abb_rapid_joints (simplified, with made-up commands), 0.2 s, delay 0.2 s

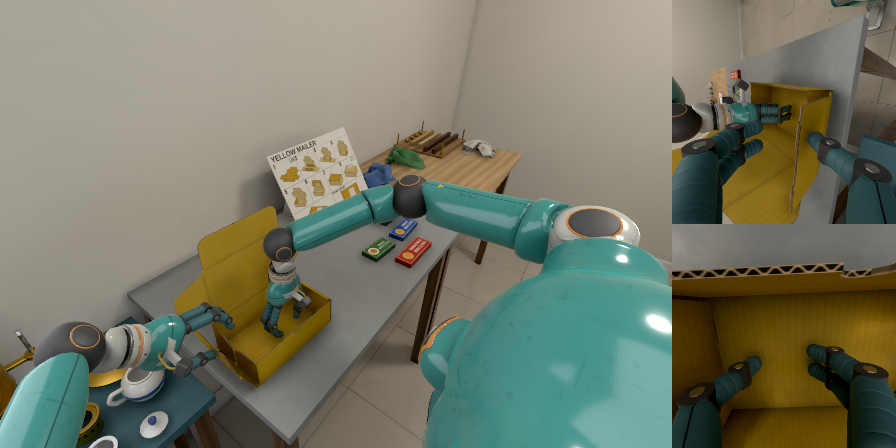R joints 96 32 -85 72 88 -75 -30, 545 -44 19, 1 0 -100, -1 100 0, 49, tips 0 -33 145, 12 32 146, -12 34 146. L joints 65 65 -42 91 121 -66 -63, 519 147 159, 0 -78 -63, 0 63 -78, 48, tips 0 35 146, 12 -31 146, -12 -31 146. Torso joints 446. Base. Camera 91 332 679, 53 -65 -54, -77 -64 2
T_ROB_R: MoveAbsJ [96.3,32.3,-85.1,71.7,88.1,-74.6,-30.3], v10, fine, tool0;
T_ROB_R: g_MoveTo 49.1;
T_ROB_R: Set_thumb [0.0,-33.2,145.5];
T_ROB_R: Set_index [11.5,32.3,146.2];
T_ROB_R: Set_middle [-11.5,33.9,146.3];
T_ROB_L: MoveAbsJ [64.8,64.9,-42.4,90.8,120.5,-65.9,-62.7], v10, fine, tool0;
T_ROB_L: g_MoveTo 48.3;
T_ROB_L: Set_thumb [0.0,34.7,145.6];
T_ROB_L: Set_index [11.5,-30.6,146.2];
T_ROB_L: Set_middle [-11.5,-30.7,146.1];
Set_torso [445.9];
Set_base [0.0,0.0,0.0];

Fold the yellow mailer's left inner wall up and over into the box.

T_ROB_R: MoveAbsJ [95.6,31.4,-85.8,70.5,87.6,-74.1,-30.4], v50, fine, tool0;
T_ROB_R: g_MoveTo 60.2;
T_ROB_R: Set_thumb [0.0,-37.2,146.5];
T_ROB_R: Set_index [11.5,41.3,148.2];
T_ROB_R: Set_middle [-11.5,38.9,148.3];
T_ROB_L: MoveAbsJ [68.6,59.4,-45.7,92.9,117.8,-60.1,-56.6], v200, fine, tool0;
T_ROB_L: g_MoveTo 38.6;
T_ROB_L: Set_thumb [0.0,29.8,145.8];
T_ROB_L: Set_index [11.5,-27.6,146.7];
T_ROB_L: Set_middle [-11.5,-27.2,146.6];
Set_base [0.1,0.0,0.0];
